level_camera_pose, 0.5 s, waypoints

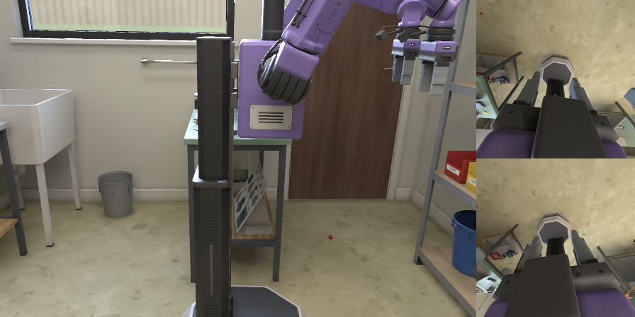R 514 137 1027, 0 100 0, -1 0 -100, 60. L 517 136 1228, 0 100 0, -1 0 -100, 60. Base. Camera 1248, 1 32 95, 100 -2 0
R628534507500600500499500400060 L629534557500600500499500400060 B500500500

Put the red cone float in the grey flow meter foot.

R628534507500600500498500400060 L629534557500600500498500400060 B647520658
